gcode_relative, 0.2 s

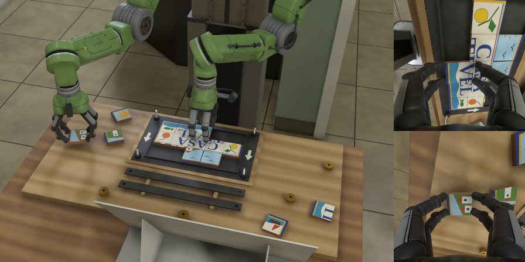R 495 -286 49, 1 0 -100, -38 92 0, 45, tips 18 -30 146, 18 31 146, -18 30 146, -18 -30 146. L 368 45 45, 9 1 -100, 100 2 9, 56, tips 18 36 146, 18 -36 146, -18 -36 146, -18 36 146. Base. Camera 1417 334 1004, -72 -21 -66, -29 96 1

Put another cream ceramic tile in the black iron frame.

T1 G91 G1 X-0.1 Y21.7 Z9.9 A-0.4 B0.1 C7.8 S29.5
T1 M100 (thumb) 0.0 -1.0 1.0
T1 M100 (index) 0.0 1.9 1.1
T1 M100 (middle) 0.0 1.1 0.0
T1 M100 (ring) 0.0 -1.4 0.4
T2 G91 G1 X2.7 Y-0.6 Z1.5 A0.0 B0.0 C0.0 S56.3
